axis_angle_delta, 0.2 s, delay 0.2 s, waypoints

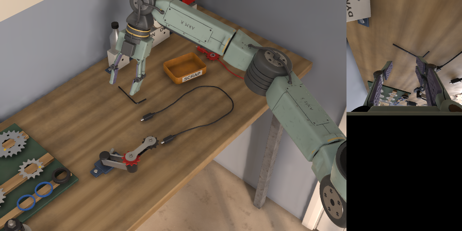R 866 -206 55, 15 37 -92, -99 3 -14, 57. Camera 360 633 940, 27 -63 -72, -92 -39 0

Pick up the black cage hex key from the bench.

position: -0.2 -0.4 -0.8; rotation: 0.56 0.24 -0.79 31.8; gripper: 10.4
